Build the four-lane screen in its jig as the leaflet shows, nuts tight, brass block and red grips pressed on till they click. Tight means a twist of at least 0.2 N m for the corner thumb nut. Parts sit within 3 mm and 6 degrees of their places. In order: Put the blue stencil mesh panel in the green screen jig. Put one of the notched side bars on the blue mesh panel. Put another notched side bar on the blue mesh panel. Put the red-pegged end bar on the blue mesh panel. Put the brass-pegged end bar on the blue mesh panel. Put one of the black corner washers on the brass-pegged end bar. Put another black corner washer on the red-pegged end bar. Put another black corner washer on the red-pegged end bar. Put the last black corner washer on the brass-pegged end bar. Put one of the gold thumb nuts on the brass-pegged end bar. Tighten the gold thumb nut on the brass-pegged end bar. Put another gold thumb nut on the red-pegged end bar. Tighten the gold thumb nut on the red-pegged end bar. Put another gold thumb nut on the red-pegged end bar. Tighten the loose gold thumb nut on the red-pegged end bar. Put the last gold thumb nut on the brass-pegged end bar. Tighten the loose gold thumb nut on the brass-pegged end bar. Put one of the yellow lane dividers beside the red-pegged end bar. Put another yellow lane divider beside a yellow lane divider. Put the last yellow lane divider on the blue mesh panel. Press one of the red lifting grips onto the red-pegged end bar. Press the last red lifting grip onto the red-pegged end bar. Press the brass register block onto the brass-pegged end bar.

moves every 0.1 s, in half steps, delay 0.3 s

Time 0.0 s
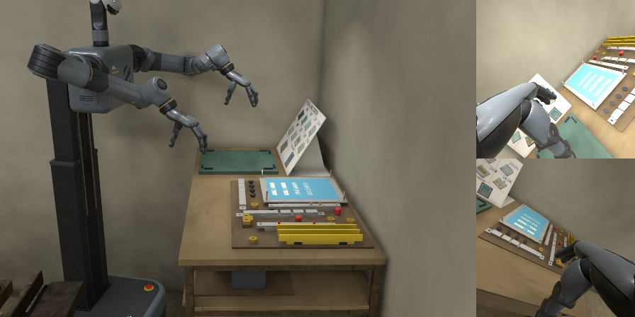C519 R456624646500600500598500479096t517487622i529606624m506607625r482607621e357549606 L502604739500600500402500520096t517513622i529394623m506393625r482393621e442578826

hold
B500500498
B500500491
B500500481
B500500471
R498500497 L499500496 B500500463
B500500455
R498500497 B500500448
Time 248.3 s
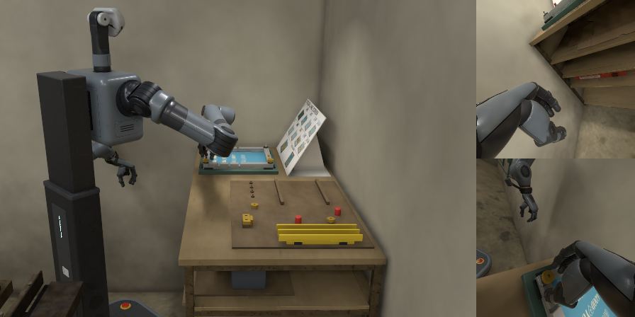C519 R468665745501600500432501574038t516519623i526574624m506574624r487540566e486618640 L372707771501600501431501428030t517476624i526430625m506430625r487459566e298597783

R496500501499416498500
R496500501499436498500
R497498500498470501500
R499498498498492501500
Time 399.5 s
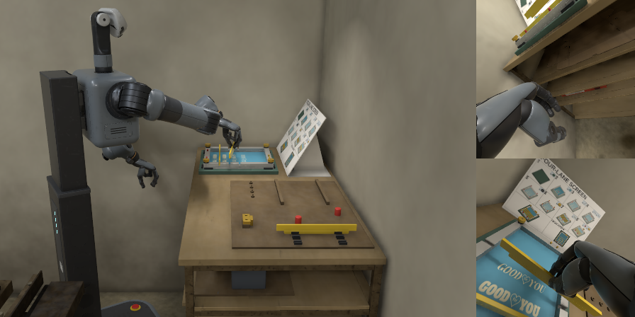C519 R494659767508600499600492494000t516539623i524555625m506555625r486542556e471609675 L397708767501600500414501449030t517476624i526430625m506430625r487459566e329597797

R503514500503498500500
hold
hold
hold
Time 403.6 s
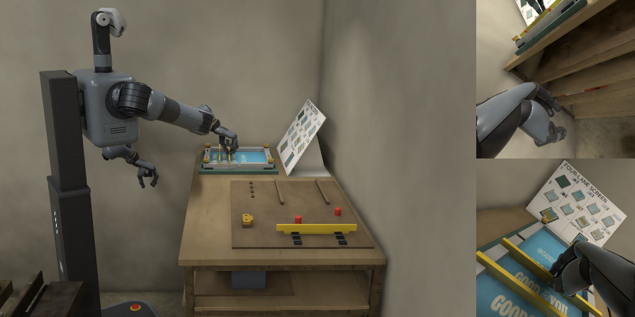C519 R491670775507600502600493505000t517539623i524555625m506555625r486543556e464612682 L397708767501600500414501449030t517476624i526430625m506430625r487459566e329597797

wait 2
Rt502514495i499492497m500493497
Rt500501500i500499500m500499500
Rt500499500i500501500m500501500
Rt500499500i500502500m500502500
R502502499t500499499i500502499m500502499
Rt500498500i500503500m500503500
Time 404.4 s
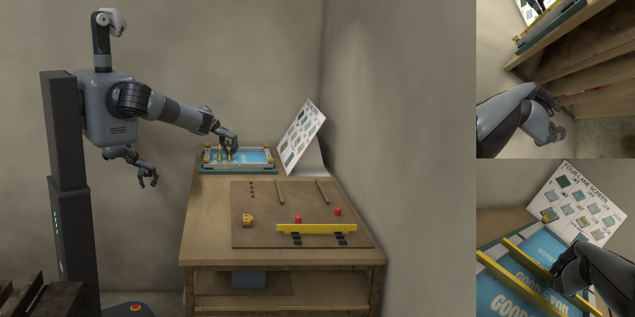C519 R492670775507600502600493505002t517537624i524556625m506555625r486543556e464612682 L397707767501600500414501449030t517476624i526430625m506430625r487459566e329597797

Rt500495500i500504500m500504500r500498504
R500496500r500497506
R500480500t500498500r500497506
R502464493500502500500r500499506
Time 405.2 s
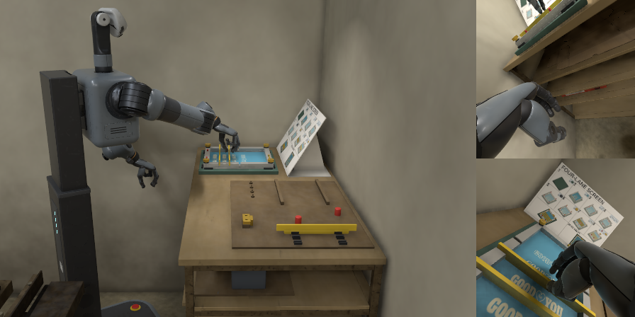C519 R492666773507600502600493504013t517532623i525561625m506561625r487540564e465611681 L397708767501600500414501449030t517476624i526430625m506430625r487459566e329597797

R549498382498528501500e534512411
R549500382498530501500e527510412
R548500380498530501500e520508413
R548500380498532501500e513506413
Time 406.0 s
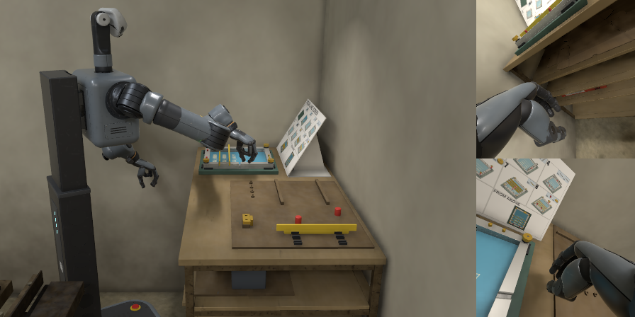C519 R512663724506600500593494463013t517532623i525561625m506561625r487540567e479615645 L397707767501600500414501449030t517476624i526430625m506430625r487459566e329597797

R549500382498534501500e494490428
R549500382498534501500e491488431
R549500382498534501500e489486435
R548500383500534500500e487484439
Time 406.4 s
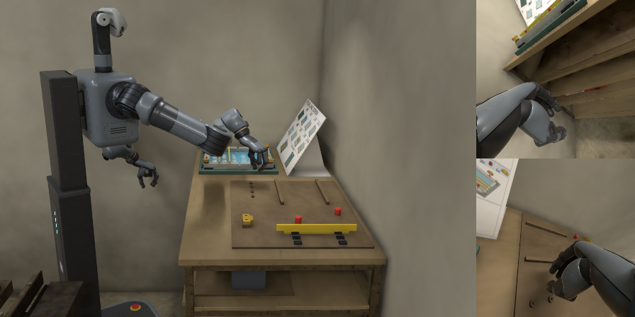C519 R523663698505600499581496441013t517532623i525561625m506561625r487540567e480614627 L397708767501600500414501449030t517476624i526430625m506430625r487459566e329597797

R548500383501534502500e485482443
R548500383500534503500e486482450
R549500382498534501500e485482456
R549500382500532500500e486480460
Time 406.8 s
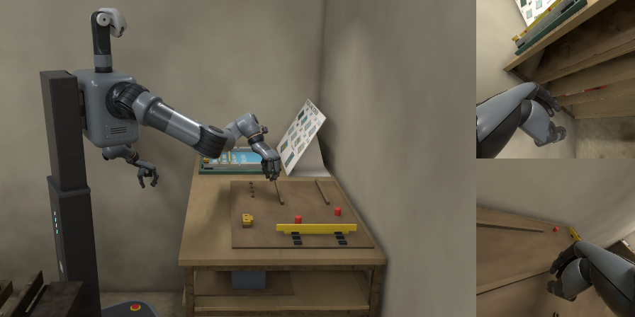C519 R533663672504600498563496422013t517532623i525561625m506561625r487540567e477611612 L397707767501600500414501449030t517476624i526430625m506430625r487459566e329597797

R548502383500532500500e488480466
R546502381500530500500e490482472
R549500382500530500500e491486479
R549502382500528500500e494488487
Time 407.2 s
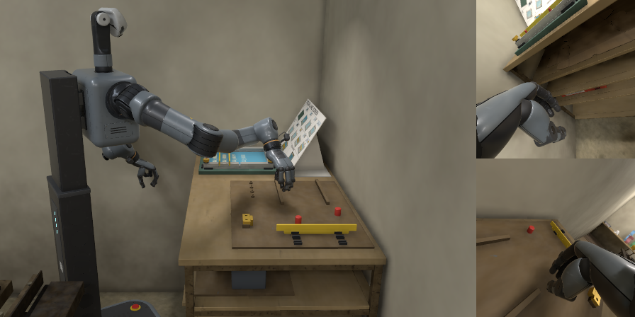C519 R544663646502600498542498409013t517532623i525561625m506561625r487540567e474607602 L397707767501600500414501449030t517476624i526430625m506430625r487459566e329597797

R548502383500528500500e502488496
R547504386500526500500
R544508394500524500500
R536512407499520498500
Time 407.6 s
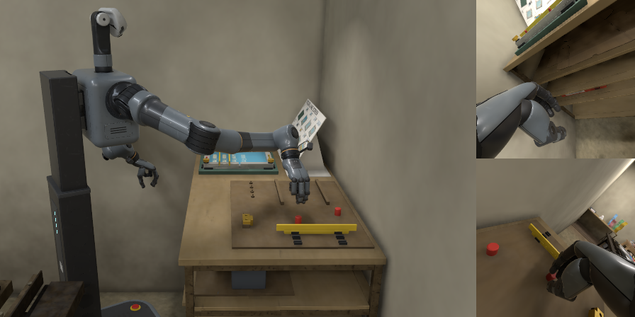C519 R554664620501600499520498402013t517532623i525561625m506561625r487540567e472604597 L397707767501600500414501449030t517476624i526430625m506430625r487459566e329597797

R525518442499514498500
R512524473499508498500
R503518495
R500506500
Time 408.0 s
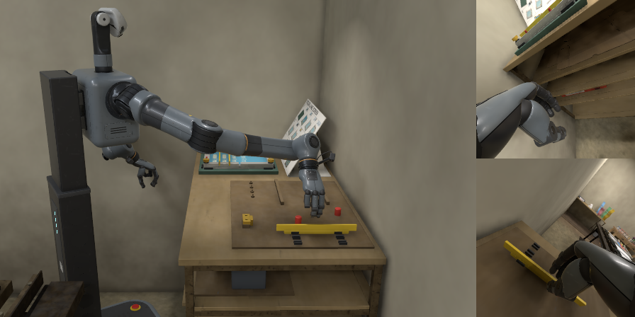C519 R563666597500600499503499400013t517532623i525562625m506561625r487540567e474603600 L397707767501600500414501449030t517476624i526430625m506430625r487459566e329597797

hold
hold
hold
hold
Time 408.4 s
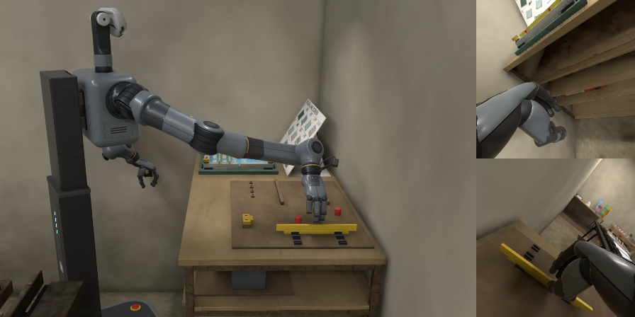C519 R564669596501600499501499400013t517532623i525562625m506561625r487540567e475605603 L397708767501600500414501449030t517476624i526430625m506430625r487459566e329597797

hold
R500500503
hold
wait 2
R498506501
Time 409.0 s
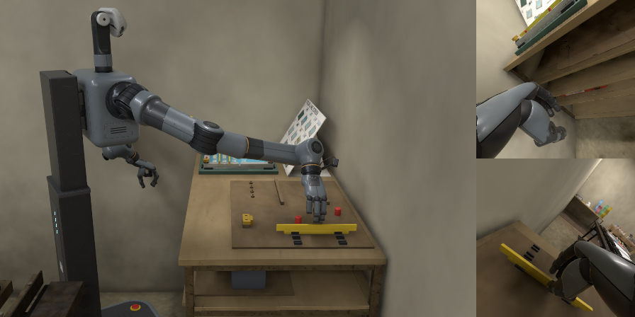C519 R564669596501600498501498400013t517532623i525562625m506561625r487540567e475605603 L397708767501600500414501449030t517476624i526430625m506430625r487459566e329597797

R498514501500502500500
R500518500
R502516499
R501514494
R499510493
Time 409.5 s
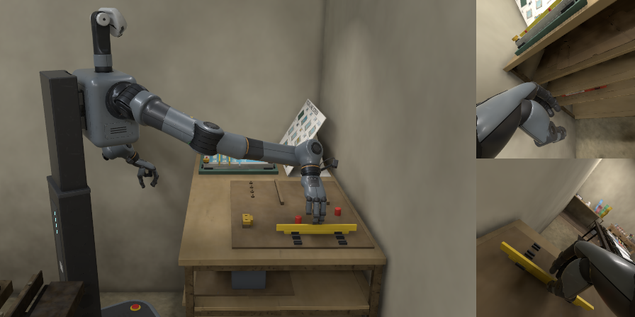C519 R563670596501600498500498400013t517532623i525562625m506561625r487540567e475606603 L397708767501600500414501449030t517476624i526430625m506430625r487459566e329597797

R499506493
R500504497
R500502500
hold
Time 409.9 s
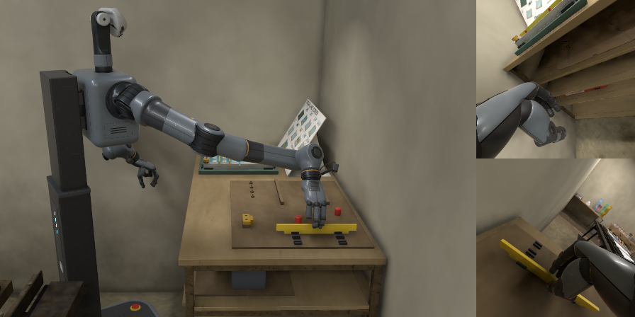C519 R564673595501600498500498400013t517532623i525562625m506561625r487540567e475607604 L397708767501600500414501449030t517476624i526430625m506430625r487459566e329597797

hold
hold
hold
Rt500504500i499494500m500494500
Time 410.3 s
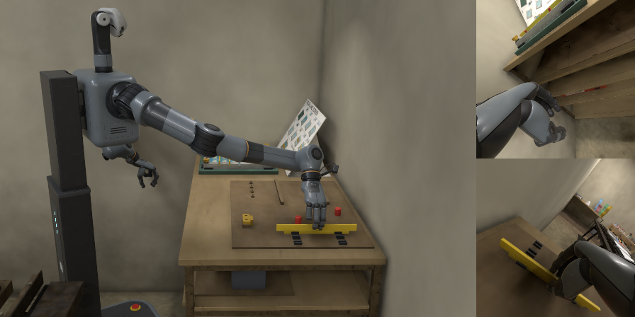C519 R564674595501600498500498400013t517532623i525562625m506561625r487540567e475607605 L397708767501600500414501449030t517476624i526430625m506430625r487459566e329597797

hold
Rt500504500i499494499m500494499
Rt500504500i499494499m500494499
Rt500505499i500496499m500497499
Rt502516494i499492497m500493496r500500498
Rt503527488i499488494m500488493r500500497
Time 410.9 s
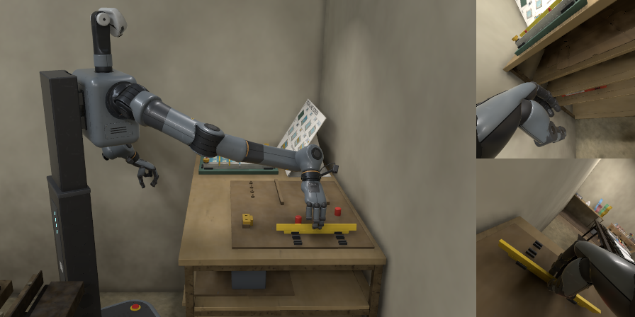C519 R564674595501600498500498400005t517535624i524556625m506556625r487540567e475607604 L397708767501600500414501449030t517476624i526430625m506430625r487459566e329597797

Rt504528487i499486494m500487493
Rt504527487i499485493m500485492r500500497
Rr500500497
Rt504526488r500500497
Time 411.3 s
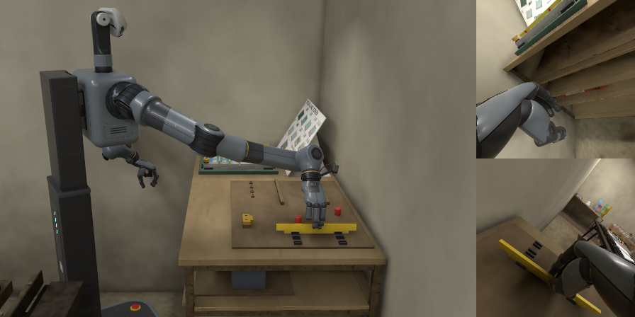C519 R564674595501600498500498400001t517537623i524554624m506555625r487540565e475607604 L397708767501600500414501449030t517476624i526430625m506430625r487459566e329597797

Rr500500497
hold
R498488501i499485494r500501497
R500470500
